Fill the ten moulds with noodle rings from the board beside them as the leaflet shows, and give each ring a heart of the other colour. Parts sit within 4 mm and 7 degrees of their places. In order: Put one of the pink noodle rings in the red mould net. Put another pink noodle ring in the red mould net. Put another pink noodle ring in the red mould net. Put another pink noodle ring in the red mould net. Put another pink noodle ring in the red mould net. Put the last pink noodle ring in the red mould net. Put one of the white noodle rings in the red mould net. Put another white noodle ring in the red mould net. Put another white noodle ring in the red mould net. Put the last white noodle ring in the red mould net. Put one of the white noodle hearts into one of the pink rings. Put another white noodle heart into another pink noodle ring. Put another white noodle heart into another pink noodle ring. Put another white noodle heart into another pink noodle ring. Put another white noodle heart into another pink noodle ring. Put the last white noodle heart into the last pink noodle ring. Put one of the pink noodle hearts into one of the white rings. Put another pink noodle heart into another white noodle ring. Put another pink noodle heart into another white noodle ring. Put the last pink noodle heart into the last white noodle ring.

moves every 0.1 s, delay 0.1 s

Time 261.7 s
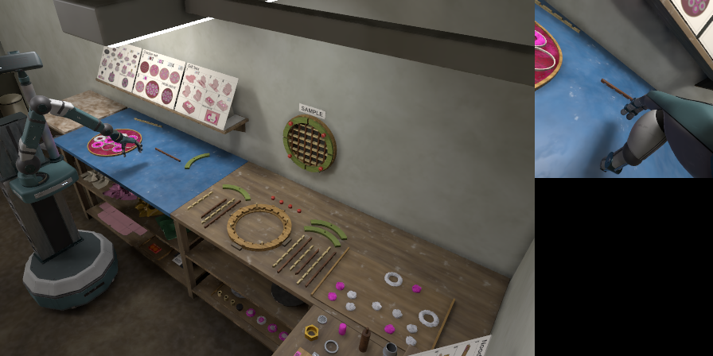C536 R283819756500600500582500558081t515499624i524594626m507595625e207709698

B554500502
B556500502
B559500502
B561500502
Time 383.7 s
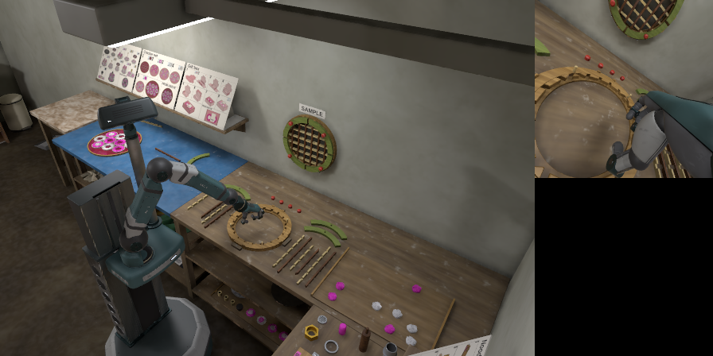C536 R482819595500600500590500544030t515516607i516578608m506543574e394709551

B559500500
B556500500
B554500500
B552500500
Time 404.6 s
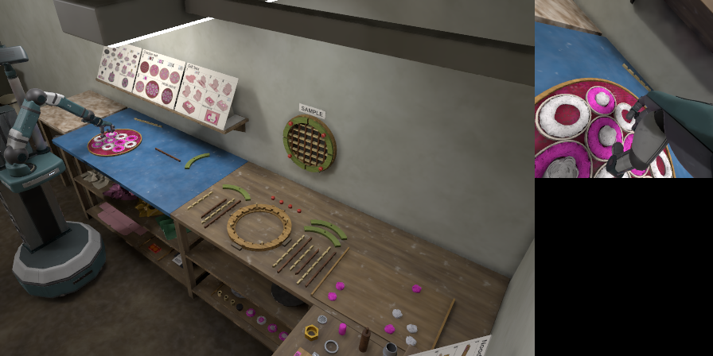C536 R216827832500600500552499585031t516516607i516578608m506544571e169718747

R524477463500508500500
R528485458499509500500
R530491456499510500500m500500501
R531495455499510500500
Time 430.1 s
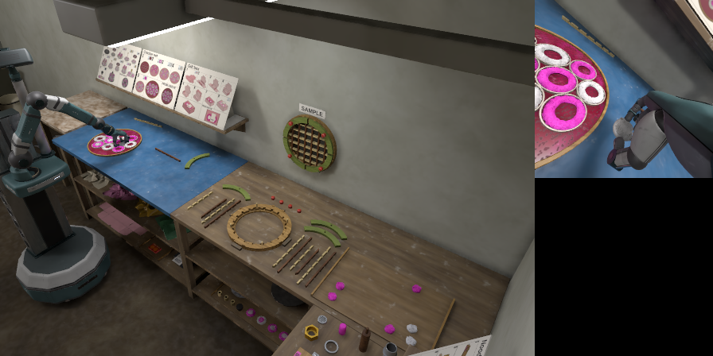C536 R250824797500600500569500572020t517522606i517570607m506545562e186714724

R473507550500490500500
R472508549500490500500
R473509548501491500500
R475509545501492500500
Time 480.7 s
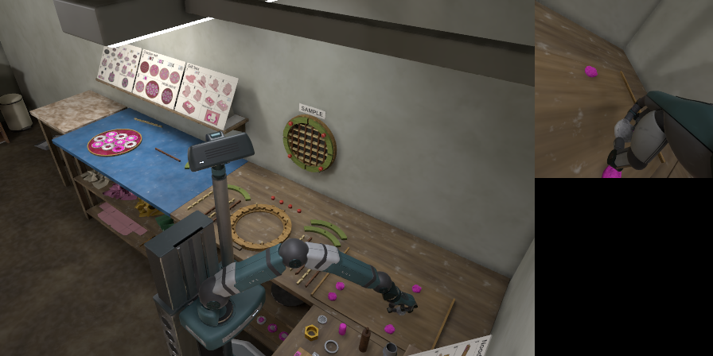C536 R619827483501600500600499506020t516522606i517570608m507543565e513732473

R461492539500493501500
R461494540500493501500
R461494540500493501500
R460494540500492501500
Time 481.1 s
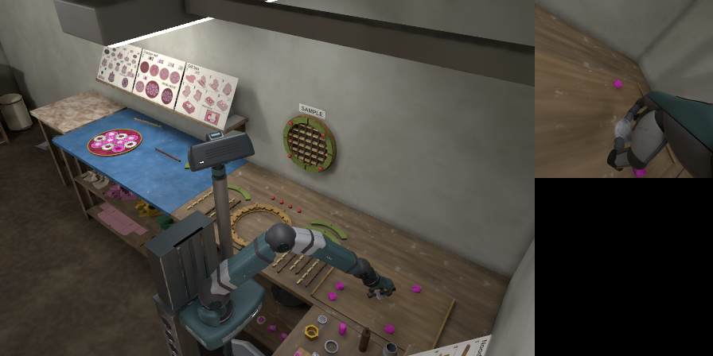C536 R602824499501600500599499516020t516522606i517570608m507544564e502722479

R460494541500492501500
R460494541500491501500
R460494541500491501500
R461495540500491500500
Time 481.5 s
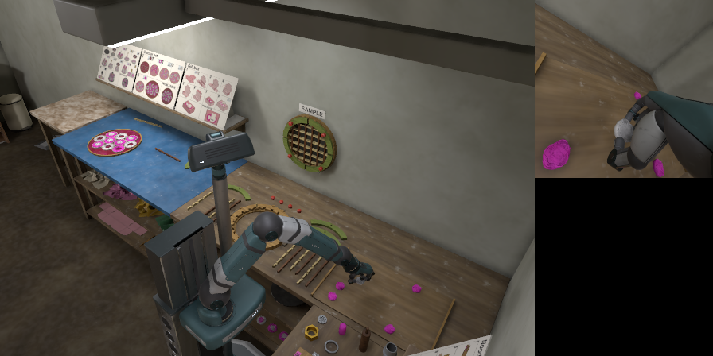C536 R582821517500600500595500531020t516522606i517570608m507544564e491714483

R463495539500491500500
R467495535500492501500
R472496530500493501500
R478497523500495501500
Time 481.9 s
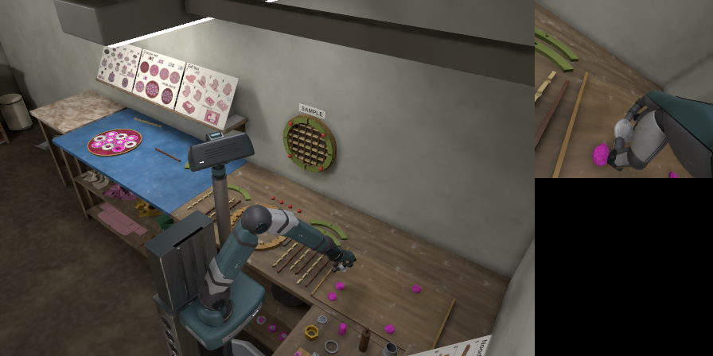C536 R570819529500600500591500541020t516522606i517570608m507544564e483710486

R485498516500496500500
R491499510
hold
hold
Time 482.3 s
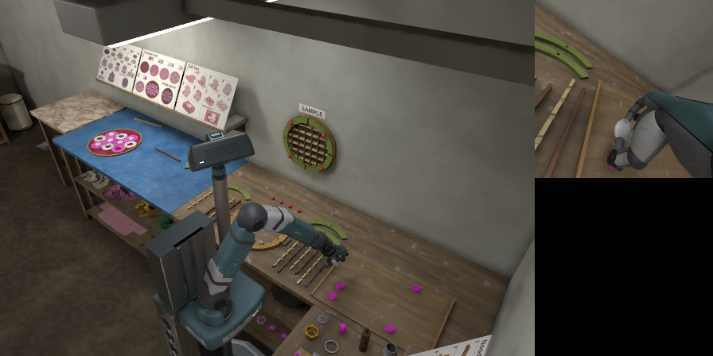C536 R566819533500600500590500544020t516522606i517570608m507544564e481709487

hold
R500500500500500500500
hold
B500500504
B500500515
Rt501505499m500501499 B500500524
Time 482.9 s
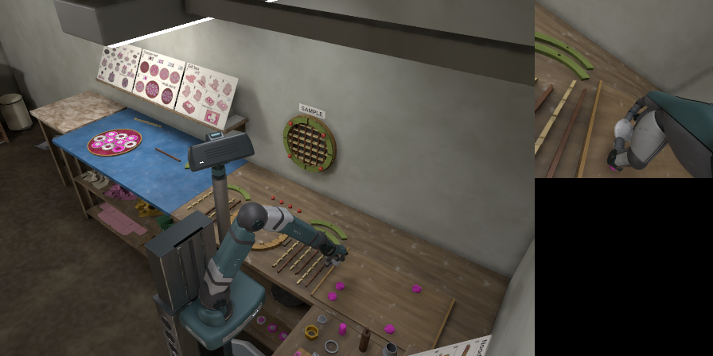C536 R564819537500600500588500547020t516522606i517570608m507544564e481709488

R499500501 B500500521
hold
B498500502
B494500499
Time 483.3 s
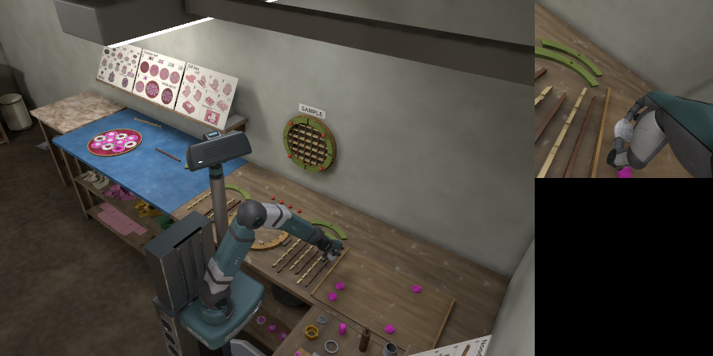C536 R562819541500600500587500549021t517522607i517570607m507545563e480709490

B490500499
R500499500 B486500499
B483500500
B480500500
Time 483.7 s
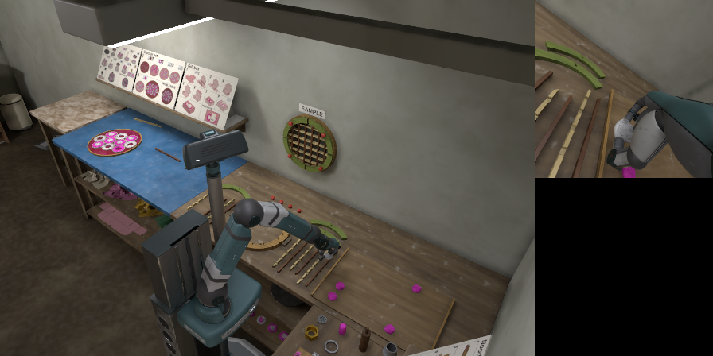C536 R558819544500600500587500549021t517522607i517570607m507545563e476709493

B476500500
B473500500
B469500500
B466500500
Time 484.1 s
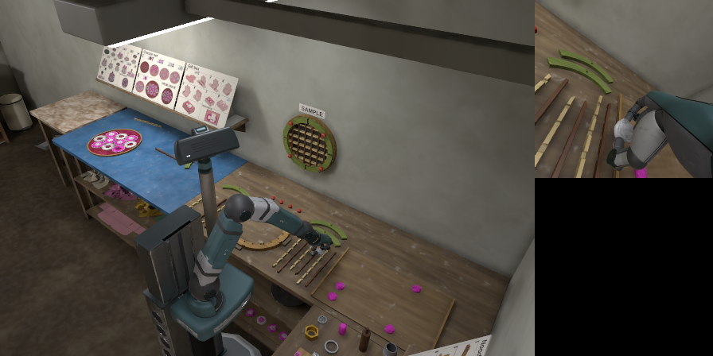C536 R549819551500600500587500549021t517522607i517570607m507545563e467709500

B463500500
B460500500
B457500499
B454500499
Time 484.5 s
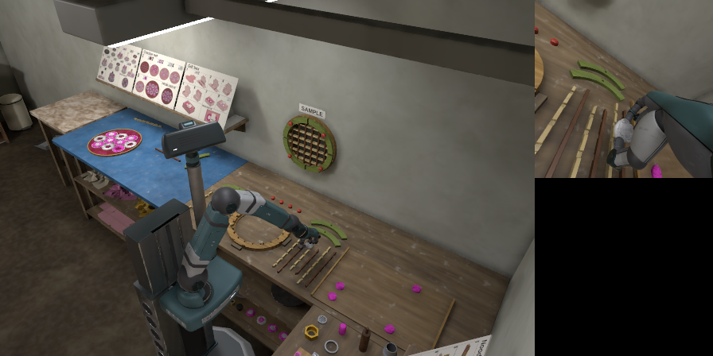C536 R534819563500600500587500549021t517522607i517570607m507545563e453709511

B451500500
B448500500
B445500500
B443500500
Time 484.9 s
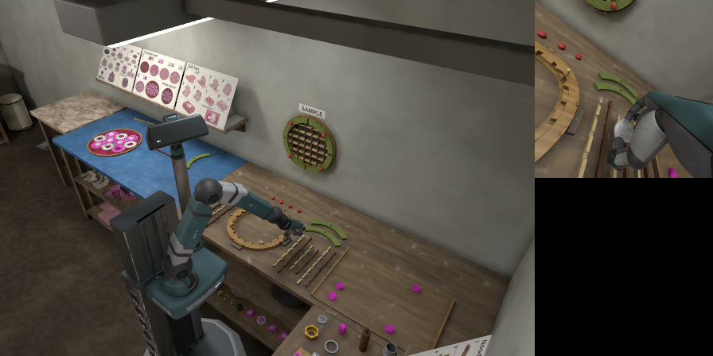C536 R518819575500600500587500549021t517522607i517570607m507545563e436709525

B441500500
B439500499
B436500499
B434500500
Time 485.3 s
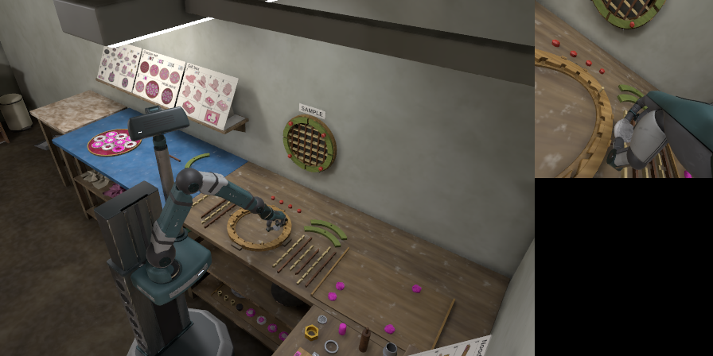C536 R497819592500600500587500549021t517522607i517570607m507545563e415709541

B433500500
B431500499
B430500499
B428500500
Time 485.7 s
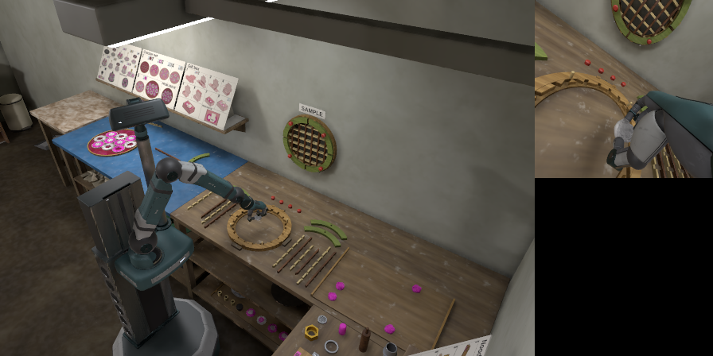C536 R474819610500600500587500549021t517522607i517570607m507545563e392709560

B427500500
B426500500
B425500499
B424500499
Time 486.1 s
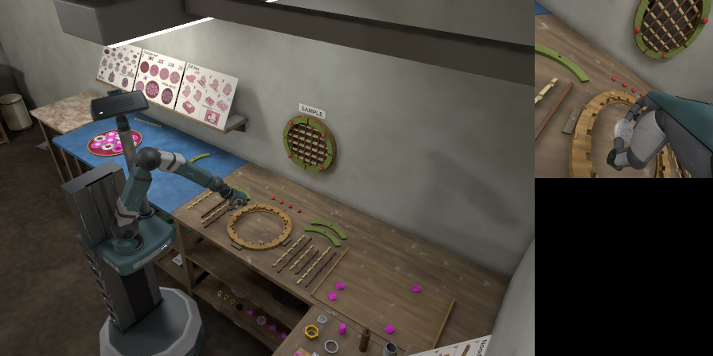C536 R449819630500600500587500549021t517522607i517570607m507545563e366709580

B424500499
B423500500
B423500500
B423500500
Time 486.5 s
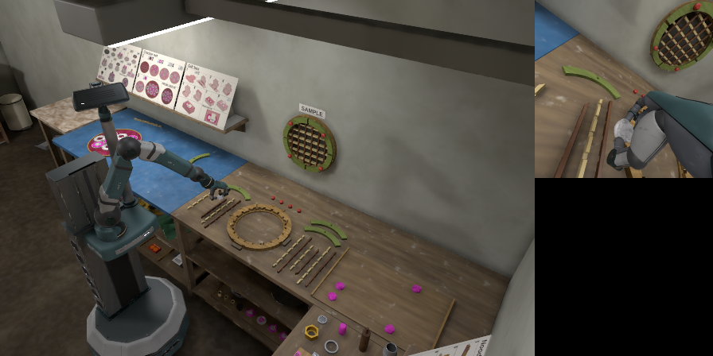C536 R423819651500600500587500549021t517522607i517570607m507545563e340709601

B423500500
B424500499
B425500499
B425500499
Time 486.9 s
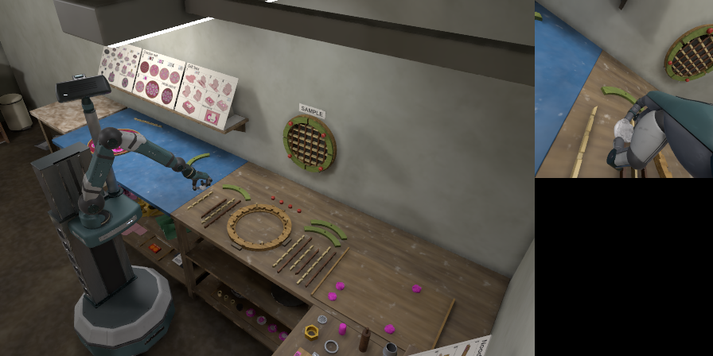C536 R397819671500600500587500549021t517522607i517570607m507545563e315709621

B426500500
B427500500
B428500500
B429500499
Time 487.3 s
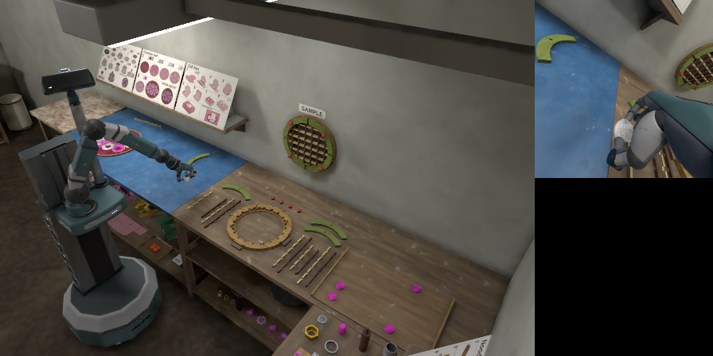C536 R369819694500600500587500548021t517522607i517570607m507545563e290709641

B431500499
B433500500
B435500500
B436500500
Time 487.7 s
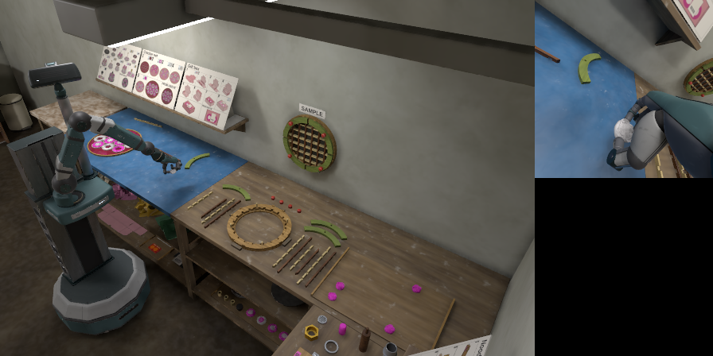C536 R349819710500600500588500548021t517522607i517570607m507545563e267709660

B438500499
B440500500
B443500500
B445500500
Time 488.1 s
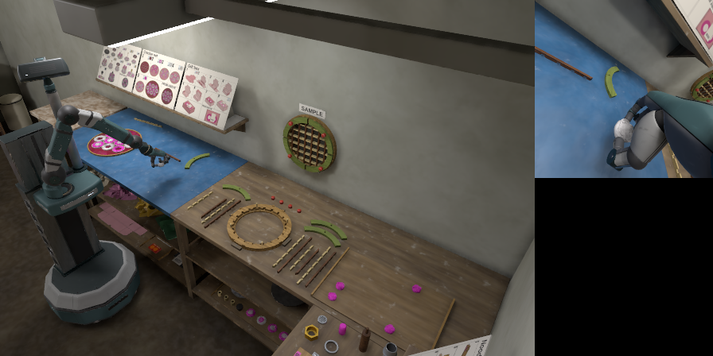C536 R329819726500600500588500548021t517522607i517570607m507545563e246709676

B448500499
B451500499
B454500500
B456500500
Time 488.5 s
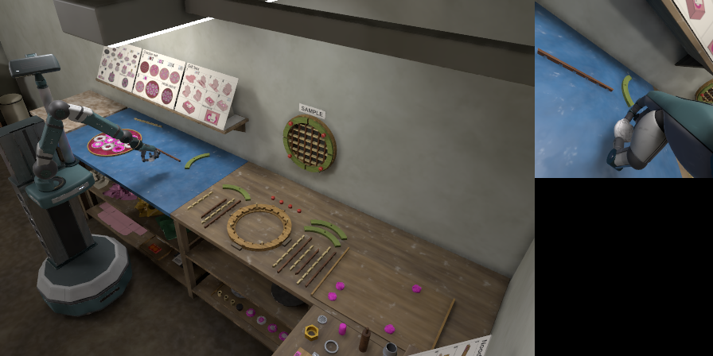C536 R310819741500600500588500548021t517522607i517570607m507545563e229709690

B460500500
B463500500
B466500500
B469500500
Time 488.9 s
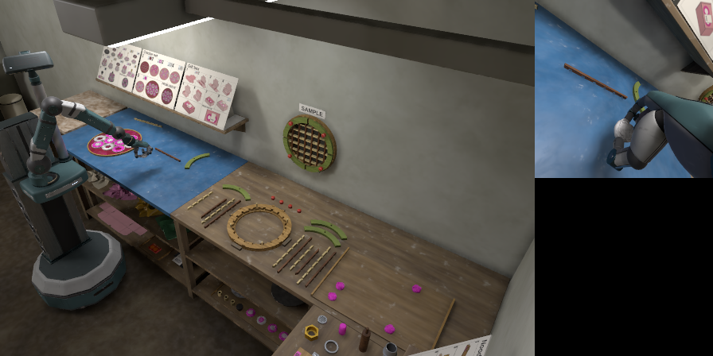C536 R299819750500600500588500548021t517522607i517570607m507545563e217709700

B472500500
B476500500
B479500500
B483500500
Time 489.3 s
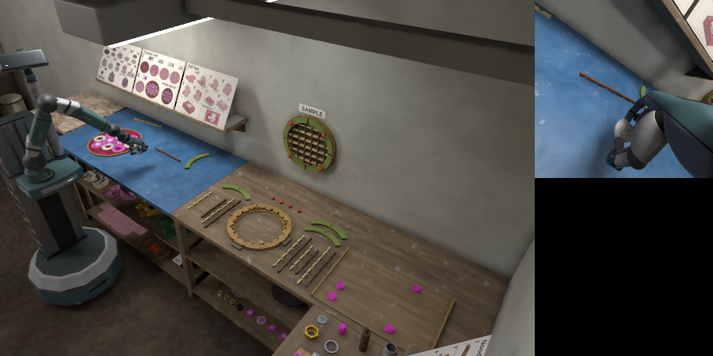C536 R291819757500600500588500548021t517522607i517570607m507545563e208709707

B486500500
B490500500
B494500500
B497500500
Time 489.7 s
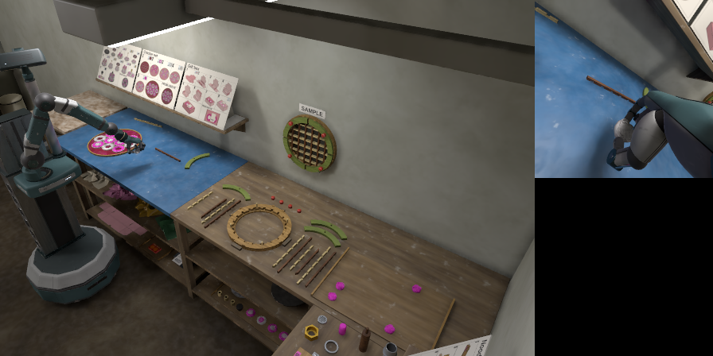C536 R287819760500600500588500548021t517522607i517570607m507545563e204709710

hold
hold
hold
R497501503500499500500
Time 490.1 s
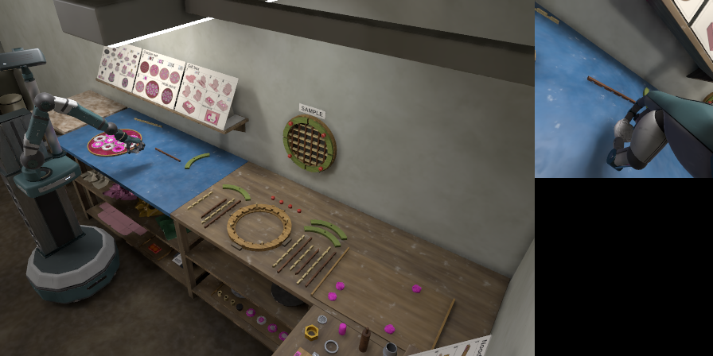C536 R287819760500600500588500548021t517522607i517570607m507545563e204709710

R492501508500498500500
R486502514500496500500
R480504520500494500500
R473506528500492500500
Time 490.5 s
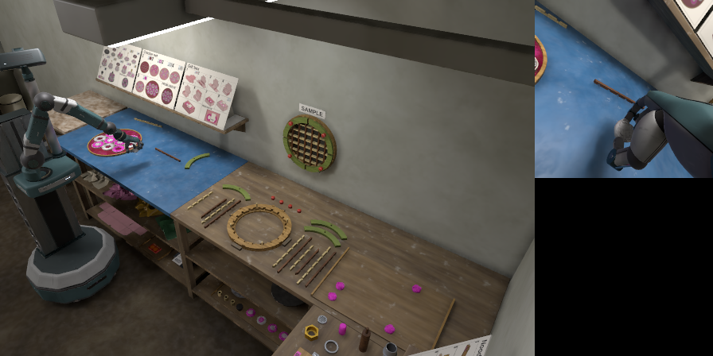C536 R280820767500600500584500554021t517522607i517570607m507545563e203709712

R467506534500490500500
R464507536500489500500
R463507537500489500500
R463508538500489501500
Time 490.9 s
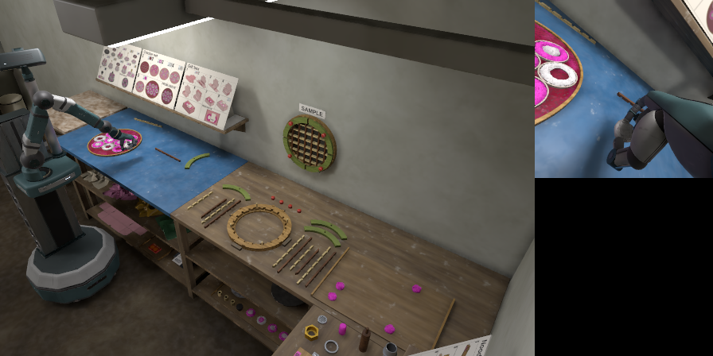C536 R267823779501600500575500566021t517522607i517570607m507545563e199709716

R463508539500489501500
R462508539501489500500
R462508538501490500500
R464509536500490501500
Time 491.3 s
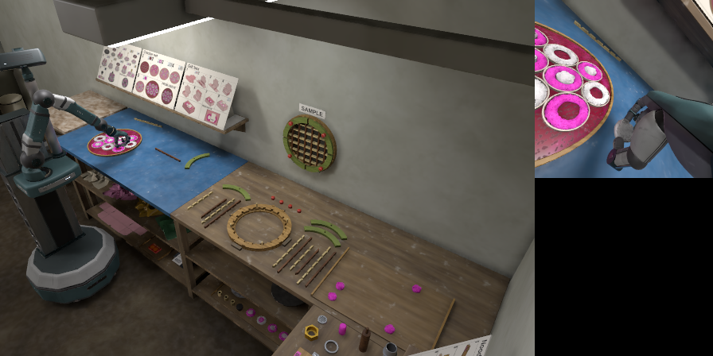C536 R251826795500600500563500577021t517522607i517570607m507545563e196711723

R467510533500491501500
R472510528501492500500
R478509522501494500500
R486508514
